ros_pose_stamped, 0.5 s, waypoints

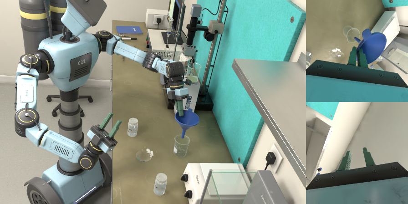R 588 -249 341, 21 43 88, -97 0 23, 36. L 661 124 221, 44 -16 -88, 83 -31 47, 6. Camera 1249 -970 1118, -47 68 -57, 77 63 12
right_pose: {position: {x: 0.5877, y: -0.2491, z: 0.3406}, orientation: {x: -0.075, y: 0.234, z: 0.705, w: 0.665}}
right_gripper: {position: 0.0363}
left_pose: {position: {x: 0.6612, y: 0.1245, z: 0.2207}, orientation: {x: 0.798, y: 0.552, z: 0.140, w: 0.196}}
left_gripper: {position: 0.0061}

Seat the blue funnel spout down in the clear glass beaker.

right_pose: {position: {x: 0.5878, y: -0.2490, z: 0.3406}, orientation: {x: -0.075, y: 0.234, z: 0.705, w: 0.665}}
left_pose: {position: {x: 0.6621, y: 0.1275, z: 0.1660}, orientation: {x: 0.799, y: 0.552, z: 0.139, w: 0.192}}
left_gripper: {position: 0.0004}
